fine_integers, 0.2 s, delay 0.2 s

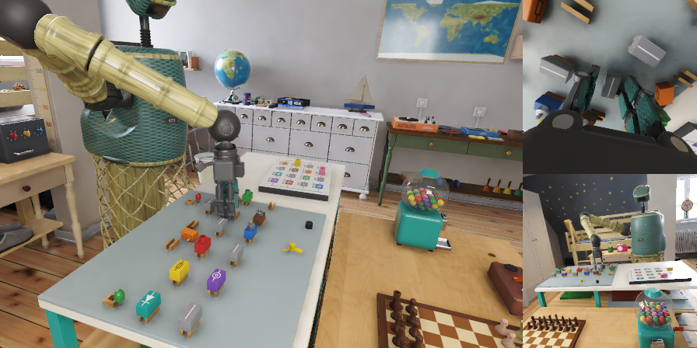R 741 -195 50, 5 3 -100, -55 83 0, 44. Base. Camera 1306 -755 441, -59 73 -34, 77 64 5
74117,-19503,4991,-8941,29543,178,4394,0,0,0

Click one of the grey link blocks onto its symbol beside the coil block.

74047,-19567,4884,-8913,29456,196,392,0,0,3
